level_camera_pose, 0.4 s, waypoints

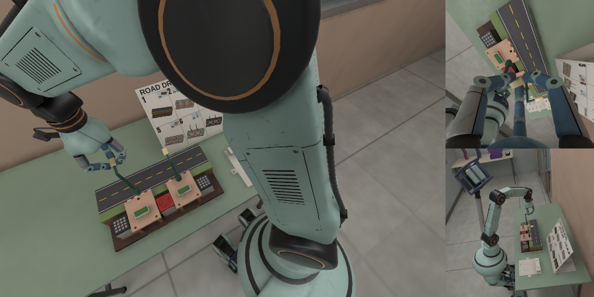R -297 421 237, 2 100 -2, 44 1 90, 14, tips 0 -16 145, 12 7 145, -13 7 146. Base. Camera 704, 0 84 55, 100 0 0
R426605309502600498544501590014t500500500i500500500m500500500 B500500500

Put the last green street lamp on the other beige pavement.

R421612309501600498550501586000t500512494i487492492m515489490
